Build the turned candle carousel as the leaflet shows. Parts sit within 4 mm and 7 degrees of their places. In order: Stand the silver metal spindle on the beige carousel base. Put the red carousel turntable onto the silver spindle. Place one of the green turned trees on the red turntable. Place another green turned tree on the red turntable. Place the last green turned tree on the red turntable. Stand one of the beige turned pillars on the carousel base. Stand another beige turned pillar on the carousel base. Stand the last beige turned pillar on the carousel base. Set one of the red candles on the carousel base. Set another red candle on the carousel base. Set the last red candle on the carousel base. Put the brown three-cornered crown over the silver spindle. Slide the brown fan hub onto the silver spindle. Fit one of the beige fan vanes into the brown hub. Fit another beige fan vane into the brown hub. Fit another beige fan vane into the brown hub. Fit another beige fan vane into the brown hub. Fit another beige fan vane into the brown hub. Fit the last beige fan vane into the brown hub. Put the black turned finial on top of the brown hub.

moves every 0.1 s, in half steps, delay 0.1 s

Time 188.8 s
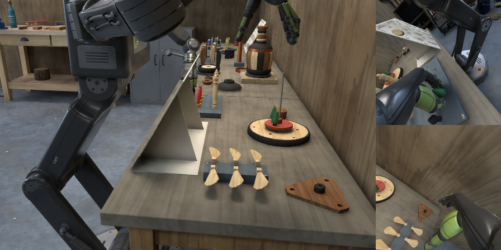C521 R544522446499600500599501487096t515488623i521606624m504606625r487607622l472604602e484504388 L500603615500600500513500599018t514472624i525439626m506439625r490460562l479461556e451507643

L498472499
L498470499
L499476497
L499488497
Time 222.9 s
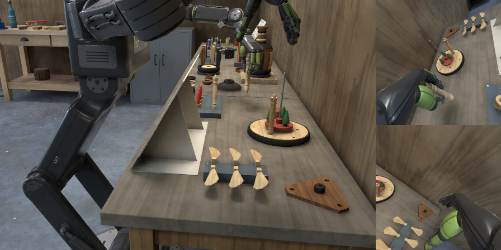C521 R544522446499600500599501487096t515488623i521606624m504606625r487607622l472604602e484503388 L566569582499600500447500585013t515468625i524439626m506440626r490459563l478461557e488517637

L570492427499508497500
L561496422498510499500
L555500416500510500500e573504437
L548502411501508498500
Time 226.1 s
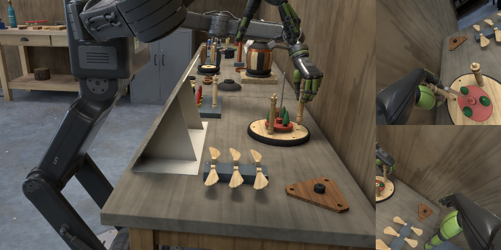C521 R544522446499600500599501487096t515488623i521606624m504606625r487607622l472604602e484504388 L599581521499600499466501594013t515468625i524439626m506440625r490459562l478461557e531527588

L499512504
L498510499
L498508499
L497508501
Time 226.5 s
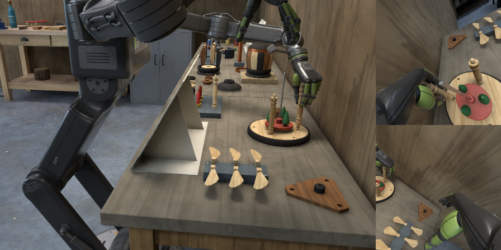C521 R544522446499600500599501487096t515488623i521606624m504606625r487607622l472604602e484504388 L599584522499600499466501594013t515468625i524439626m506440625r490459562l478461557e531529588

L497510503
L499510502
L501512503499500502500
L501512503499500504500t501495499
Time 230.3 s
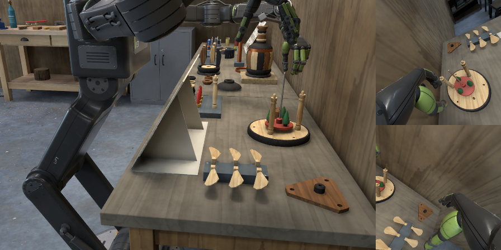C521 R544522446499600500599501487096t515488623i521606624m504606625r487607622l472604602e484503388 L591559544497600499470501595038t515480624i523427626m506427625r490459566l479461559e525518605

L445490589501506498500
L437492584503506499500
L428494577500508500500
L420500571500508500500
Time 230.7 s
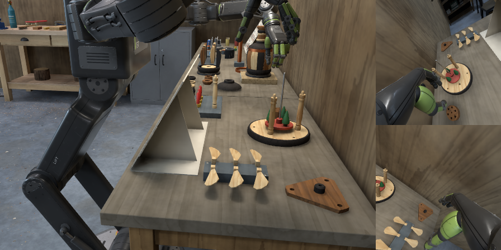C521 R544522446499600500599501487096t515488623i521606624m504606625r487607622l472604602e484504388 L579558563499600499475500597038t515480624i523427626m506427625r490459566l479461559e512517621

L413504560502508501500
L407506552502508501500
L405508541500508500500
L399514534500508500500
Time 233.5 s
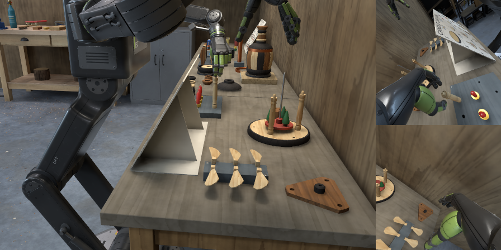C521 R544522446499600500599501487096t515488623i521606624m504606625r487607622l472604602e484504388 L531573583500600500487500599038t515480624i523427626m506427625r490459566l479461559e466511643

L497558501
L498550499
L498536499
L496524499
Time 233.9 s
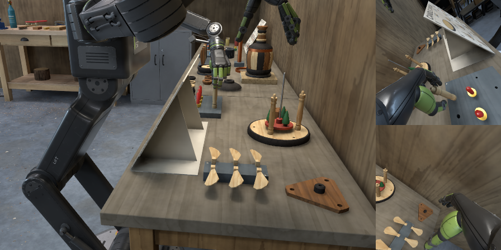C521 R544522446499600500599501487096t515488623i521606624m504606625r487607622l472604602e484504388 L531585584500600500487500599038t515480624i523427626m506427625r490459566l479461559e469513643

L496516499
hold
L498500499
hold
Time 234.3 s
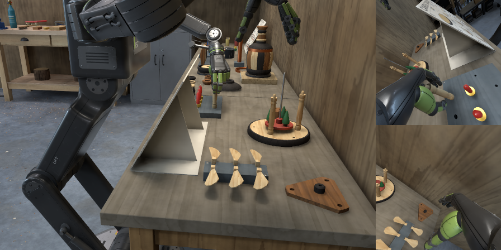C521 R544522446499600500599501487096t515488623i521606624m504606625r487607622l472604602e484504388 L530590584500600500487500599038t515480624i523427626m506427625r490459566l479461559e470514643

hold
Lt500495500i500506500m500505500
hold
Lt500495500i500506500m500505500
Lt500496500i500506500m500505500
Lt500497500i500506500m500505500
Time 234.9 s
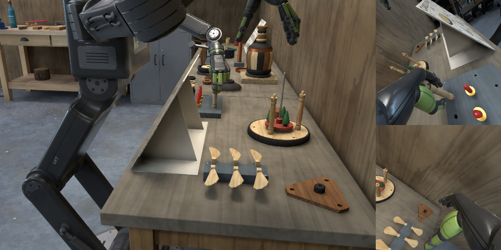C521 R544522446499600500599501487096t515488623i521606624m504606625r487607622l472604602e484504388 L530590584500600500487500599028t515475624i523433626m506431625r490459566l479461559e470514643

Lt500497500i500506500m500505500
Lt500496500i500506500m500505500
Lt500496500i500506500m500505500
Lt500496500i500506500m500505500
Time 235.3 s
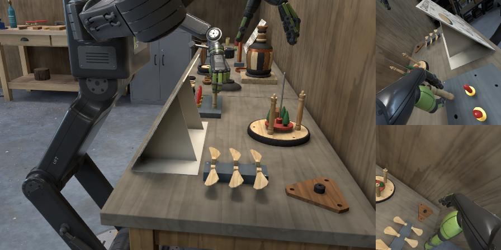C521 R544522446499600500599501487096t515488623i521606624m504606625r487607622l472604602e484504388 L530589584500600500487500599018t515472624i523440626m506437625r490459566l479461559e470514643

Lt500501500i500501499m500505500
Lm500506500
Lt500495499i500504499m500501499
L498494499r500500499l500500499
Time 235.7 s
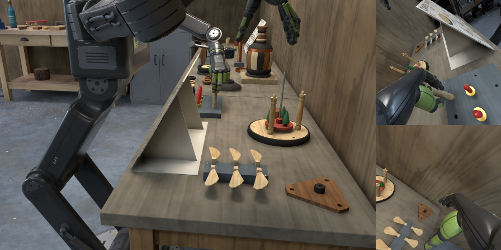C521 R544522446499600500599501487096t515488623i521606624m504606625r487607622l472604602e484504388 L530589584500600500487500599015t515472625i524442625m506443626r490459566l479461559e470514643

L498488499i500505500r500500498l500500498
L499480497i499504499r500500497
L499472497
L498466499
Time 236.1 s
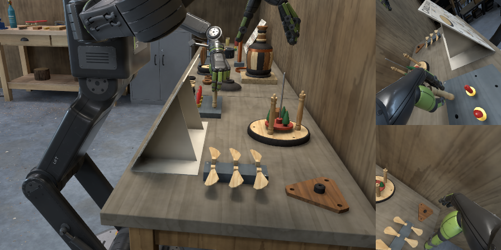C521 R544522446499600500599501487096t515488623i521606624m504606625r487607622l472604602e484504388 L531587584501600500487500599013t514471625i525444626m506442625r490459564l479461558e469513643

L498466499
L496472499
hold
Lt502496499l500499499
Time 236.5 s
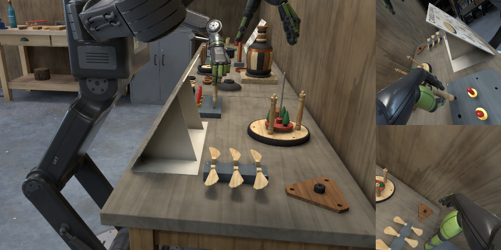C521 R544522446499600500599501487096t515488623i521606624m504606625r487607622l472604602e484504388 L530581584501600500487500599013t514471625i524444626m506442625r490459563l479461557e467512643

hold
hold
L508498488
L521496476
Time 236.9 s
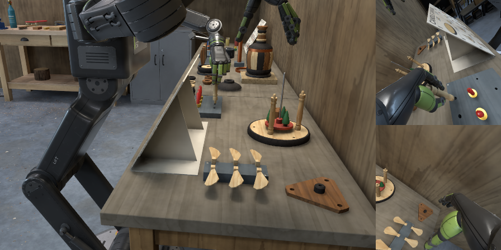C521 R544522446499600500599501487096t515488623i521606624m504606625r487607622l472604602e484504388 L530581584500600500487500599013t515471625i524443626m506442625r490459563l478460556e467512643

L537496460
L550496450502502501500e567524485
L559496440e581522475
L566496432
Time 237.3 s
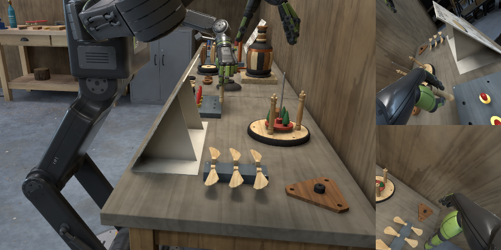C521 R544522446499600500599501487096t515488623i521606624m504606625r487607622l472604602e484504388 L538581576500600500488500599013t515471624i524443626m506442625r490459563l478460556e478516641

L565498430500502500500
L564498432
L564496432
L566496432500502500500e577514444
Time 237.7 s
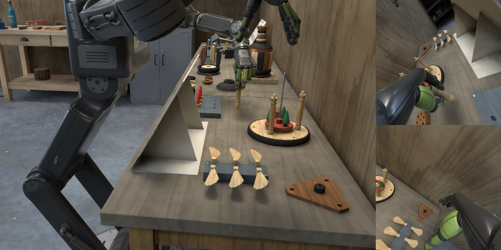C521 R544522446499600500599501487096t515488623i521606624m504606625r487607622l472604602e484503388 L553581562499600501489499599013t515471624i524443626m506442625r490459563l478460556e496522633

L564498433e574508439
L563498435
L554496443
L544496454
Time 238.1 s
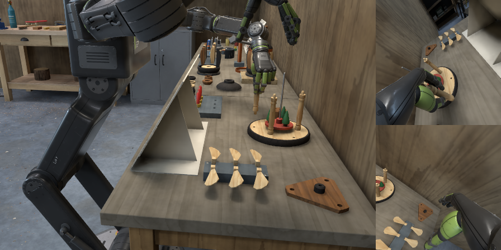C521 R544522446499600500599501487096t515488623i521606624m504606625r487607622l472604602e484503388 L568581547498600501490499600013t515471624i524443626m506442625r490459563l478460556e513524620

L531498466
L521498476
L510496489
hold
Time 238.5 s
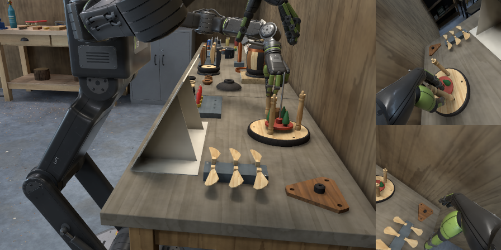C521 R544522446499600500599501487096t515488623i521606624m504606625r487607622l472604602e484503388 L576581539498600501490499600013t515471624i524443626m506442625r490459563l478460556e520526611

hold
hold
L498498499500502500500
hold
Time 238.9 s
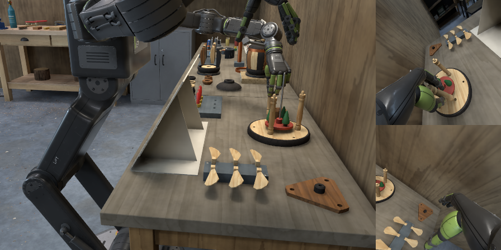C521 R544522446499600500599501487096t515488623i521606624m504606625r487607622l472604602e484503388 L577580539499600501490499600013t515471624i524443626m506442625r490459563l478460556e520526611

hold
L497498501
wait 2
L497506501
L497512503
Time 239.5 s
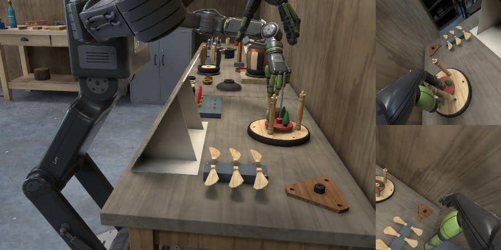C521 R544522446499600500599501487096t515488623i521606624m504606625r487607622l472604602e484503388 L577580539499600501491499600013t515471624i524443626m506442625r490459563l478460556e520526610

L497512503
L497510501
L498510499
L498510499
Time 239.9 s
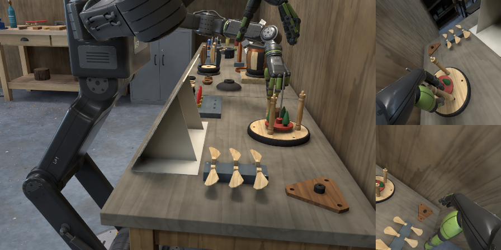C521 R544522446499600500599501487096t515488623i521606624m504606625r487607622l472604602e484503388 L577583539499600501491499600013t515471624i524443626m506442625r490459563l478460556e520527610

L497508501
L497508501
L497510501
L500512500499500502500
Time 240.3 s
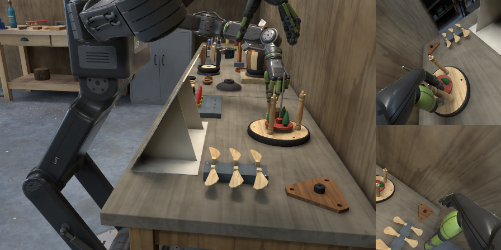C521 R544522446499600500599501487096t515488623i521606624m504606625r487607622l472604602e484503388 L577586539499600501491499600013t515471624i524443626m506442625r490459563l478460556e520528610

L502512501497500503500
L502510501
L497506501
hold
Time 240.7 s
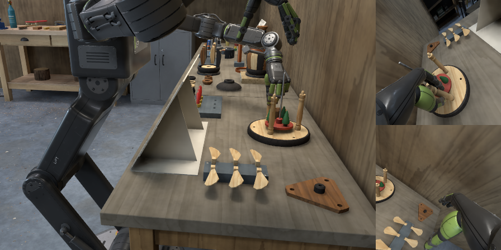C521 R544522446499600500599501487096t515488623i521606624m504606625r487607622l472604602e484503388 L577589539497600499491500600013t515471624i524443626m506442625r490459563l478460556e520530609

L497500501
hold
Lt501497499i499503499
Lt500499500i500501500
Lt500501500i500499500m500499500
Lt500503500i500497500m500496500
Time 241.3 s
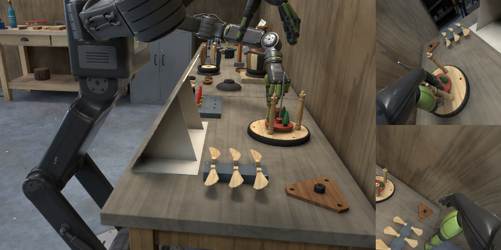C521 R544522446499600500599501487096t515488623i521606624m504606625r487607622l472604602e484503388 L577589539497600499491500600014t515472624i524443626m506442625r490459563l478460556e520530609

Lt500505500i500495500m500494500
Lt500509500i499484499m500489500r500500502l500500501
Lt500504500i500488499l500500502
Lt500501500r500500502l500501503
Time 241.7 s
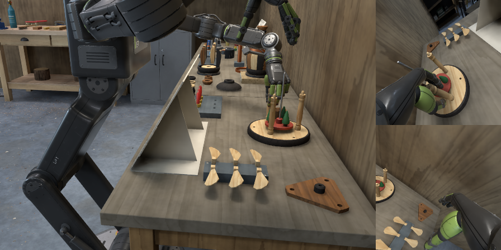C521 R544522446499600500599501487096t515488623i521606624m504606625r487607622l472604602e484503388 L577589539497600499491500600030t515478625i524433626m506433625r490459563l478460557e520530609

Lt500498500i500499500r500500502l501501502
hold
L498496499
L498488499
L497476501e504482501
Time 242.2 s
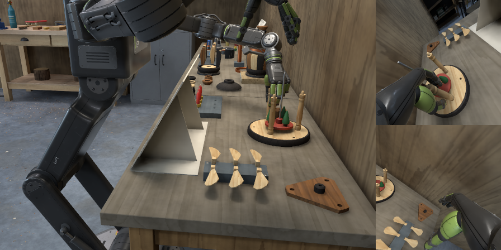C521 R544522446499600500599501487096t515488623i521606624m504606625r487607622l472604602e484503388 L577589539497600499491500600032t515477624i524429626m506430625r490460566l479461559e520530609

L497460501
L498448499
L498442499
L497438501
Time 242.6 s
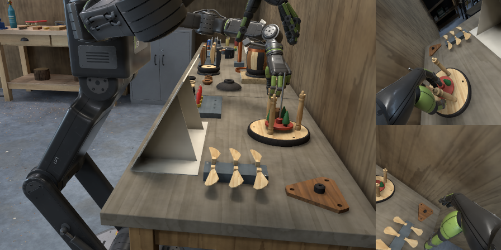C521 R544522446499600500599501487096t515488623i521606624m504606625r487607622l472604602e484503388 L577580539497600499491500600032t515477624i524429626m506430625r490459566l479461559e520526610

L497444501
L497458501
L498476499
hold
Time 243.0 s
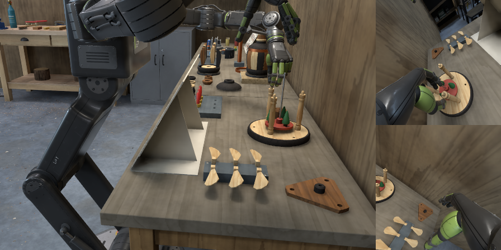C521 R544522446499600500599501487096t515488623i521606624m504606625r487607622l472604602e484503388 L577570540497600499491500600032t515477624i524429626m506430625r490459566l479461559e520522611

hold
hold
L492484506t500501500i500499500m500499500
L485470512500498500500
L468462529500496500500
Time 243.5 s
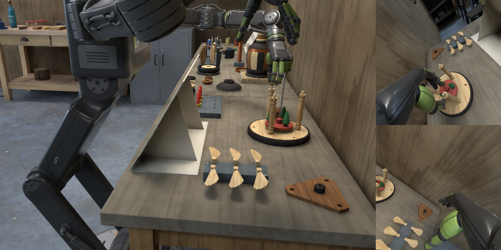C521 R544522446499600500599501487096t515488623i521606624m504606625r487607622l472604602e484503388 L577569540497600500491500600032t515477624i524429626m506430625r490459566l479461559e520521611

L450464546500494500500
L436472560500492500500e441484564
L429480568500492500500e432482565
L427488570500492500500
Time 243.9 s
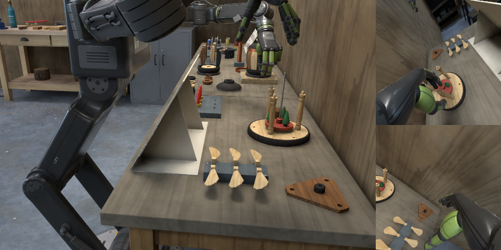C521 R544522446499600500599501487096t515488623i521606624m504606625r487607622l472604602e484503388 L567562549498600499486500599034t515478624i524428626m506429625r490459566l479461559e511518622

L427496570500492500500
L427502570500490500500
L427506568500490500500
L427510568500490500500
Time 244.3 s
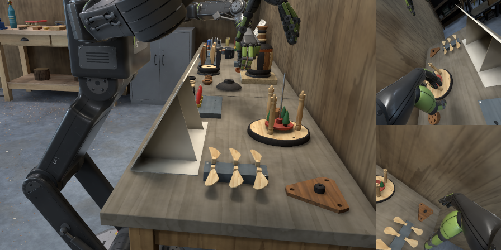C521 R544522446499600500599501487096t515488623i521606624m504606625r487607622l472604602e484504388 L551561564499600499480501598034t515478624i524428626m506429625r490459566l479461559e491516636

L429514568502490501500
L429518568502490501500
L430522566500490500500
L431530565500492500500
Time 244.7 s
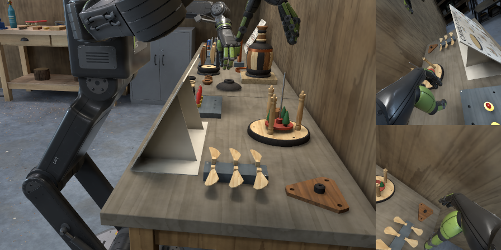C521 R544522446499600500599501487096t515488623i521606624m504606625r487607622l472604602e484504388 L536564579499600500472500596034t515478624i524428626m506429625r490459566l479461559e469512643

L433538563501492498500e406482501
L437548558501492498500
L444556550500492500500
L457558538502494501500
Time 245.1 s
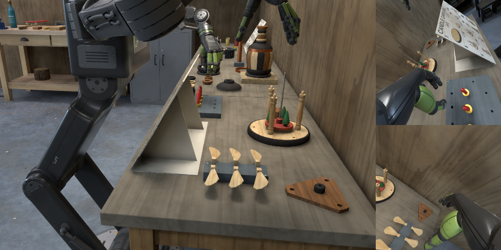C521 R544522446499600500599501487096t515488623i521606624m504606625r487607622l472604602e484503388 L522573593501600499466501594034t515478624i524428626m506429625r490459566l479461559e448508643

L472554524502496501500
L485546514502496501500
L494534504
L498516499
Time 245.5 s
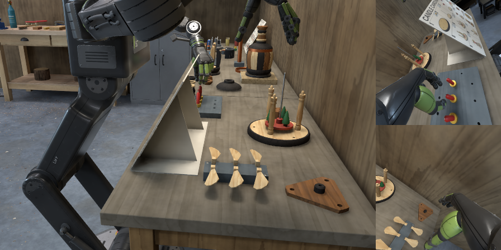C521 R544522446499600500599501487096t515488623i521606624m504606625r487607622l472604602e484503388 L515585599500600500462500592034t515478624i524428626m506429625r490459566l479461559e443506642

L498504499
hold
hold
hold
hold
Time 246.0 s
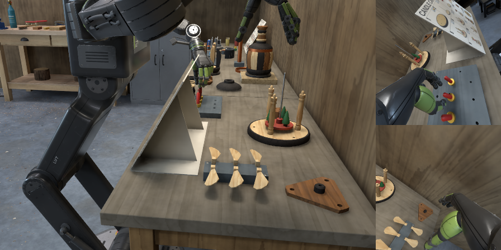C521 R544522446499600500599501487096t515488623i521606624m504606625r487607622l472604602e484503388 L515587599500600500462500592034t515478624i524428626m506429625r490459566l479461559e444507642

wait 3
L500514500
L500530500
L500534500
L500528500
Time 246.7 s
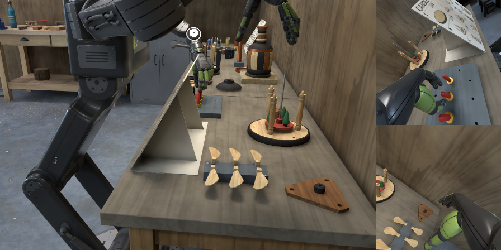C521 R544522446499600500599501487096t515488623i521606624m504606625r487607622l472604602e484503388 L515592599500600500462500592034t515478624i524428626m506429625r490459566l479461559e446507643

L498522499
L496514499
L496506499
hold
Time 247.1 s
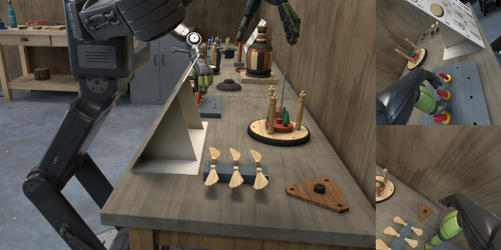C521 R544522446499600500599501487096t515488623i521606624m504606625r487607622l472604602e484503388 L515596600500600500462500592034t515478624i524428626m506429625r490459566l479461559e449508643

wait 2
Lt500494500i500506500m500505500
hold
Li500506500
Lt500495500i500506500m500505500
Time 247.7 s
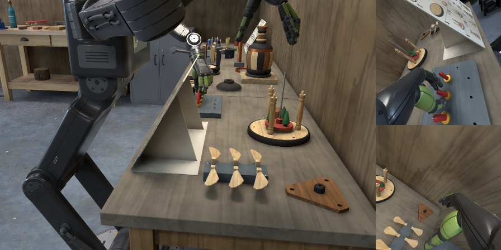C521 R544522446499600500599501487096t515488623i521606624m504606625r487607622l472604602e484503388 L515596600500600500462500592024t515473624i524434626m506433625r490459566l479461559e449508643

Lt500496500i500506500
Lt500496500i500506500m500505500
Lt500495500i500506500m500505500
Lt500495500i500506500m500505500
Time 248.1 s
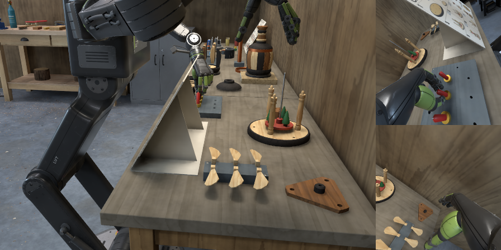C521 R544522446499600500599501487096t515488623i521606624m504606625r487607622l472604602e484503388 L515596600500600500462500592014t515468625i524440626m506438625r490459566l479461559e449508643

Lt500495500i500506500m500505500
Lt500499500i500502499m500505500
Lm500505500
Lt501495498i499504498m500501499r500500499
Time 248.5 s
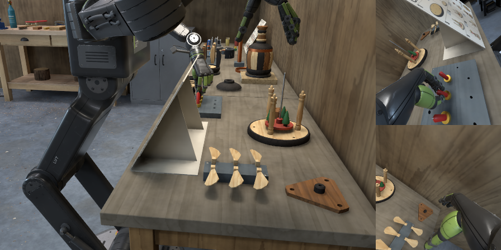C521 R544522446499600500599501487096t515488623i521606624m504606625r487607622l472604602e484503388 L515596600500600500462500592007t515466625i524444626m506443626r490459566l479461559e449508643

L498494499i499504499m500499499r500500498l500500498
L498486499
L498478499i499503500m500501499r500500498
L499472497
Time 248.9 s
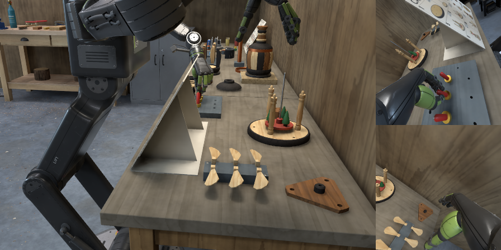C521 R544522446499600500599501487096t515488623i521606624m504606625r487607622l472604602e484503388 L515595600500600500462500592007t515465624i524445626m506442625r490460564l479461558e448508643

L499468497
L498466499
L498474499
L499486497
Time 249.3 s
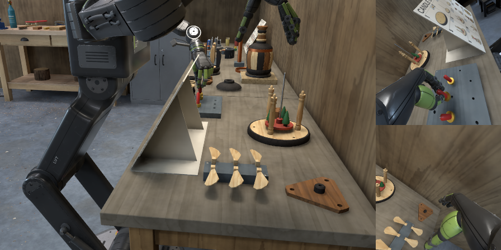C521 R544522446499600500599501487096t515488623i521606624m504606625r487607622l472604602e484503388 L515588600500600500462500592007t515465624i524444626m506442625r490460563l479461557e445506642

hold
hold
hold
L499482497498498499500
L501460496498494499500
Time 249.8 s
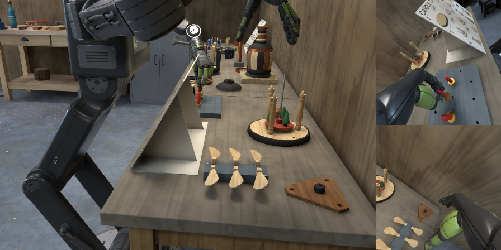C521 R544522446499600500599501487096t515488623i521606624m504606625r487607622l472604602e484503388 L515587600500600500462500592007t515465624i524444626m506442625r490460563l479461557e444506642

L507438487500492500500e478500496
L512424477500490500500
L523418464499486502500
L534420453497484501500
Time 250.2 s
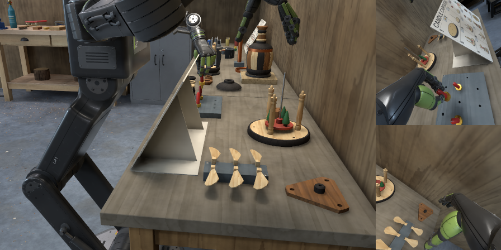C521 R544522446499600500599501487096t515488623i521606624m504606625r487607622l472604602e484504388 L517574596500600500455501589007t515465624i524444626m506442625r490460563l479461557e441506642

L544428441497482501500
L550438435497482501500
L553448428497480501500
L556456426497478501500
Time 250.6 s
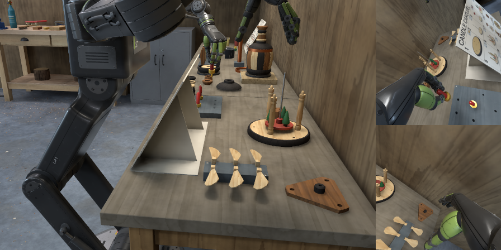C521 R544522446499600500599501487096t515488623i521606624m504606625r487607622l472604602e484504388 L528559584499600498444501583007t515465624i524444626m506442625r490460563l479461557e449507643

L557462423497478501500
L557468423498478499500
L558474419496476499500
L561480418496476499500
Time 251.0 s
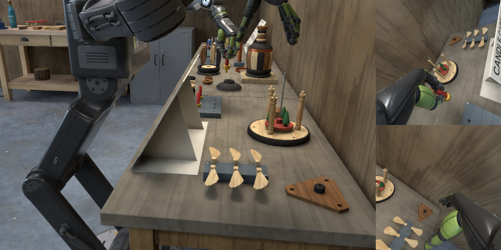C521 R544522446499600500599501487096t515488623i521606624m504606625r487607622l472604602e484504388 L541552567499600496431502572007t515465624i524444626m506442625r490460563l479461557e471512642

L560486419498476499500e610518460
L558490419498476499500e604510452
L559494417496476499500
L558502419496476499500
